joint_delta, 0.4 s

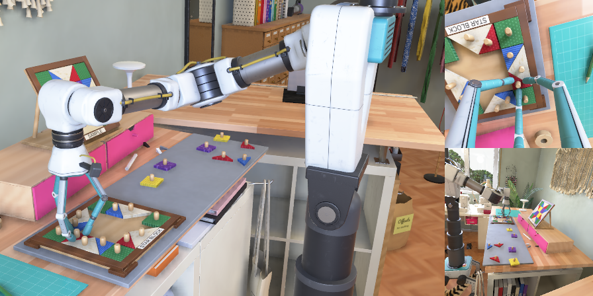R joints 65 4 -83 91 64 -95 38, 521 129 35, 0 0 -100, 69 73 0, 22, tips 0 -19 199, 14 8 199, -15 8 199. Torso joints 499. Base. Camera -98 801 572, 37 -86 -36, -91 -41 4

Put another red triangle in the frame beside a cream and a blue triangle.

R503501503505503496502505t500500501i502501501m497502501 B500500500
